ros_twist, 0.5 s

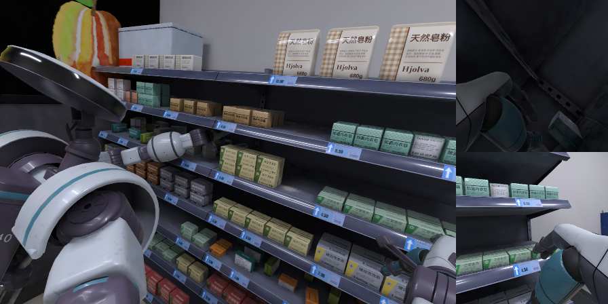R 530 -727 1165, 73 26 -63, 63 -60 49, 119, tips 21 -14 152, 30 130 154, 6 130 154. L 987 131 1211, 82 13 -55, -56 29 -77, 17, tips 22 -39 153, 30 -76 155, 6 -77 155. Base. Camera -118 -607 1501, 80 54 -26, 58 -81 10

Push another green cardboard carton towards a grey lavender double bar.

right_twist: {linear: {x: 0.000, y: 0.000, z: 0.000}, angular: {x: 0.00, y: 0.00, z: 0.00}}
right_gripper: {position: 0.119}
right_thumb: {thumb_x: 0.000, thumb_y: 0.000, thumb_z: 0.000}
right_index: {index_x: 0.000, index_y: 0.000, index_z: 0.000}
right_middle: {middle_x: 0.000, middle_y: 0.000, middle_z: 0.000}
left_twist: {linear: {x: 0.000, y: 0.000, z: 0.000}, angular: {x: 0.00, y: 0.00, z: 0.00}}
left_gripper: {position: 0.013}
left_thumb: {thumb_x: 0.000, thumb_y: -0.002, thumb_z: 0.000}
left_index: {index_x: 0.000, index_y: 0.004, index_z: 0.000}
left_middle: {middle_x: 0.000, middle_y: 0.001, middle_z: -0.001}
cmd_vel: {linear: {x: 0.000, y: 0.000}, angular: {z: 0.000}}
